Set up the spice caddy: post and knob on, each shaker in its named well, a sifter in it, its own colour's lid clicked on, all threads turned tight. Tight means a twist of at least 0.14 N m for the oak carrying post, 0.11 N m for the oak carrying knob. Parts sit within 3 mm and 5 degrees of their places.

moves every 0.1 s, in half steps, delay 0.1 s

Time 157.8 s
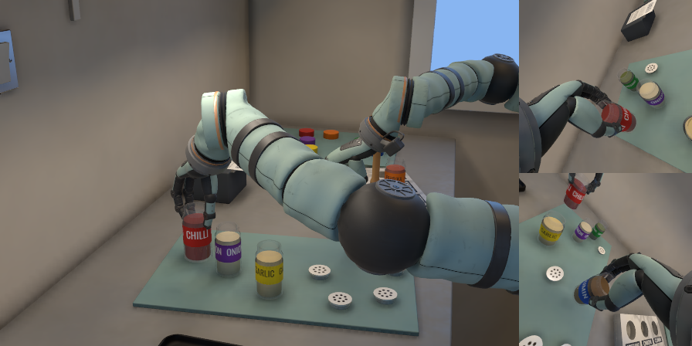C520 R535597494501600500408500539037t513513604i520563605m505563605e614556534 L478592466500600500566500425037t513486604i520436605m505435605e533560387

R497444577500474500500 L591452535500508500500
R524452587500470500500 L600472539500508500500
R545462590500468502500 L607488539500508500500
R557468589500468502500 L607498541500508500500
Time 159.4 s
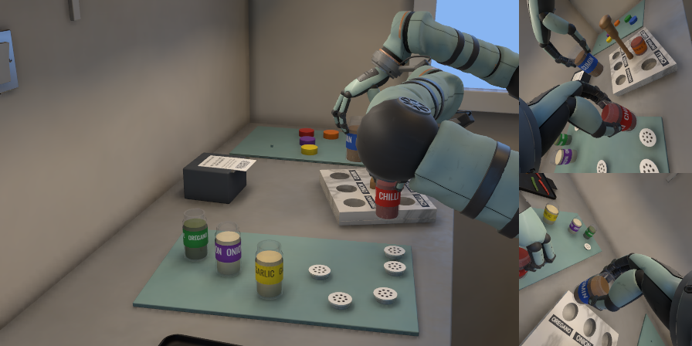C520 R548579534500600500400500492037t514514604i520563605m505563605e638560555 L560595502500600500547500412037t513485604i520436605m506435605e541547413

L517500504
hold
Rt501521496m500490498
hold
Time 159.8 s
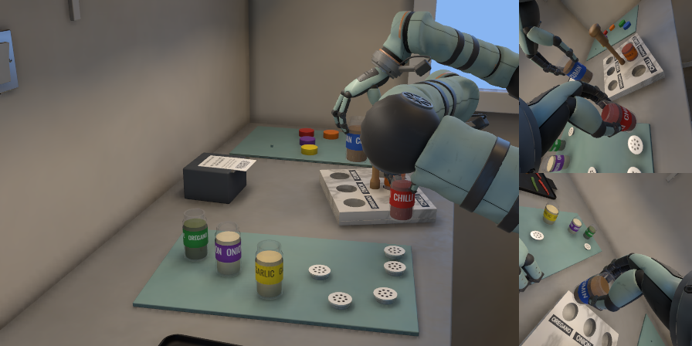C520 R548579533500600500400500492037t514514604i520563605m505563605e638560555 L566597505500600501546501411037t512485604i520436605m506435605e542547417

R501496498
hold
R501496496 L499498494
R500496494
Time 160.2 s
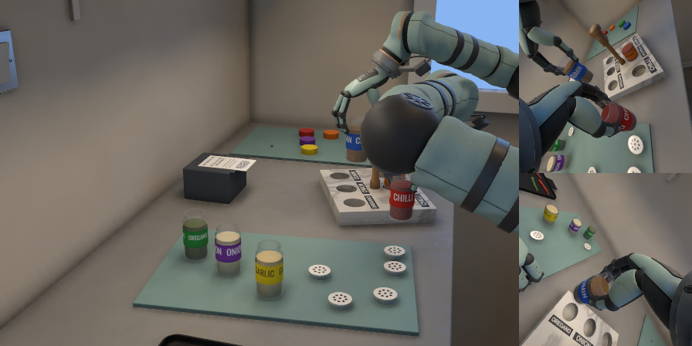C520 R548579533500600500400500492037t514513604i520563605m505563606e638560555 L566596505500600501546501411037t512485604i520436605m506435605e542547417

hold
hold
hold
B500497501
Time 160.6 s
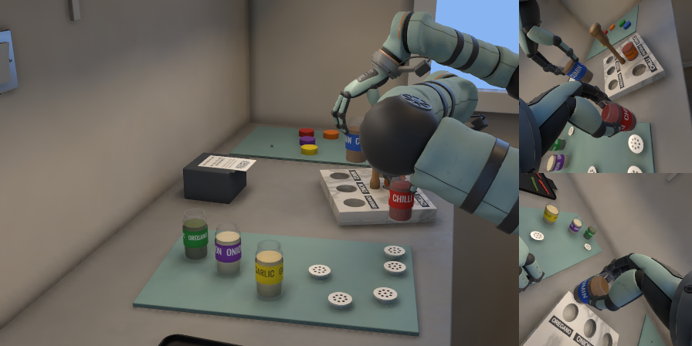C520 R548579533500600500400500492037t514513605i520563605m505563606e638560555 L565597504500600501546501411037t512485604i520436605m506435605e542548416

B501488507
B503476517
L505496505498500500500 B505463526
B506452533
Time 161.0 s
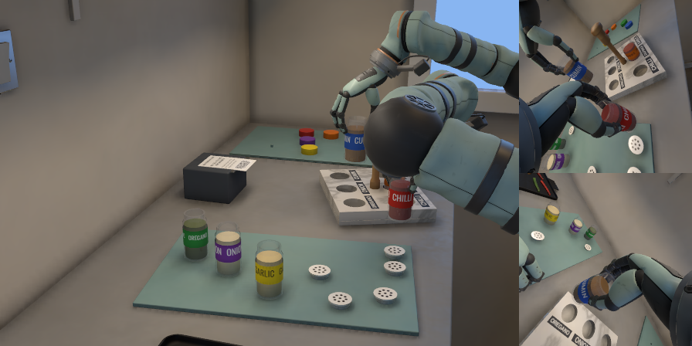C520 R547579533500600501401500490037t514513605i520563605m505563606e637560559 L565596505500600501548501412037t512485604i520436605m506435605e544548418

B507444538
B508441540
B508440541
Rt500521495m500490497 B508442540
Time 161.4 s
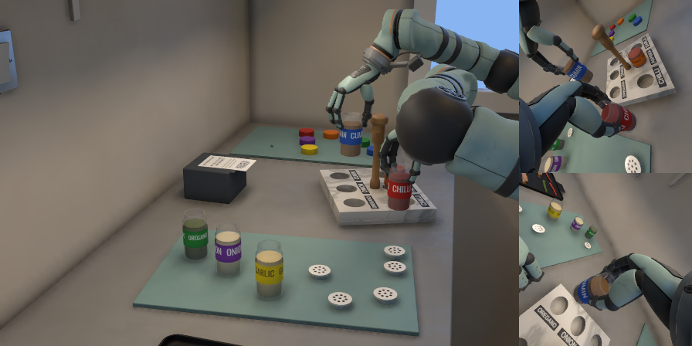C520 R546579544500600500402500479037t514513605i520563605m505563606e632560577 L567597517500600500558500418037t512485604i520436605m506435605e556547427

B507448536
B506457530
B504467522
B502480514
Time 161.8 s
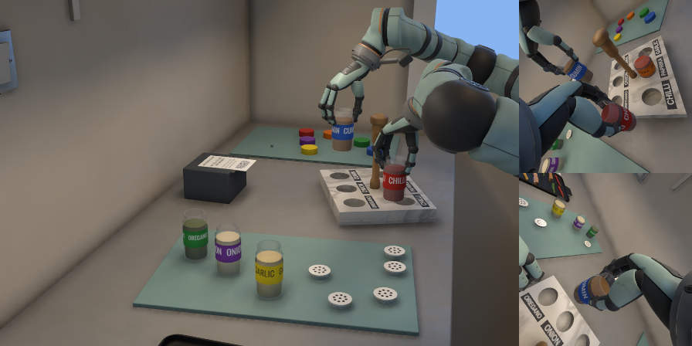C520 R543579551500600500405500469037t513514604i520563605m505563606e625560594 L567597527500600500565500424037t513485604i520436605m506435605e565547436

hold
hold
hold
hold
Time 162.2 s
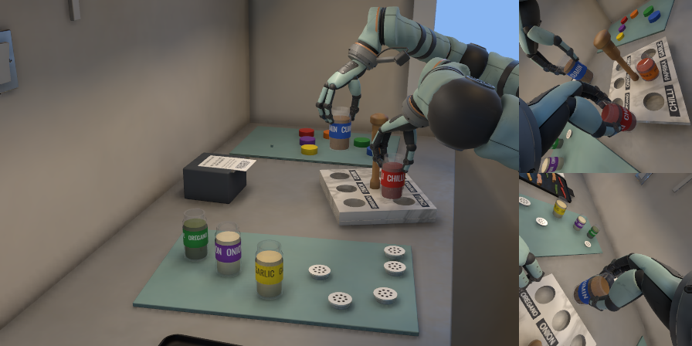C520 R542579552500600500406500466037t512513604i520563605m505563606e623560597 L566596529500600500568500427037t512485604i520436605m506435605e567547438

hold
hold
hold
hold
